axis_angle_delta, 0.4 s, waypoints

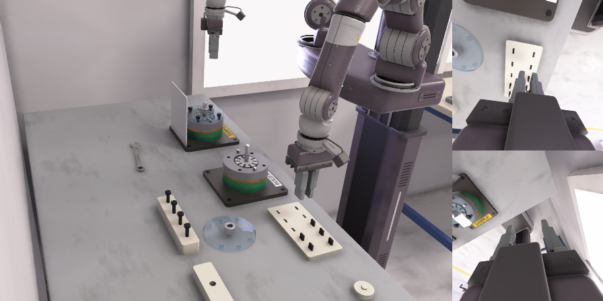R 348 -378 1053, 0 0 -100, -33 -94 0, 56. L 409 333 934, 0 -1 -100, -100 1 0, 14. Base. Camera 978 1084 1527, -38 -79 -47, -91 41 6

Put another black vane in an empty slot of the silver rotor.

right position: 0.0 0.0 0.0
left position: -1.0 3.6 -3.8; rotation: 1.00 0.02 0.02 0.7
base: 0.0 0.0 0.0
